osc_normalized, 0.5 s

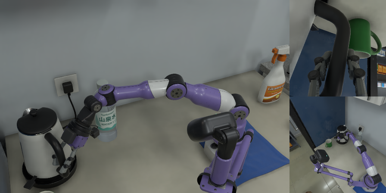R 445 361 131, 29 60 -75, -95 26 -16, 26. Camera 3 816 846, 28 -74 -62, -93 -36 1

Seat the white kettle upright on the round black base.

[-0.005, 0.001, -0.043, 0.000, 0.000, 0.000, 1.00]
